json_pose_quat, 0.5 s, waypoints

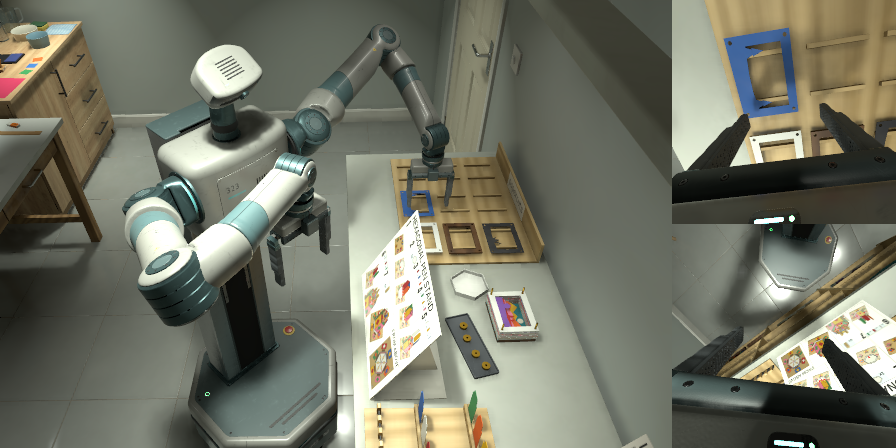R 359 -45 337, 0 0 -100, 0 100 0, 128. L 250 600 70, 0 0 -100, 70 71 0, 113. Base. Camera 1036 -586 1227, -54 52 -67, 71 71 -3
{"right": {"position": [0.359, -0.045, 0.337], "rotation": [0.001, 0.000, -1.000, 0.001], "gripper": 0.128}, "left": {"position": [0.250, 0.600, 0.070], "rotation": [0.000, -0.381, -0.925, -0.002], "gripper": 0.113}, "base": [0.000, 0.000, 0.000]}

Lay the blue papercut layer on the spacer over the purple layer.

{"right": {"rotation": [0.001, 0.000, -1.000, 0.000]}, "left": {"position": [0.189, 0.626, 0.046], "rotation": [0.000, -0.385, -0.923, -0.001]}}
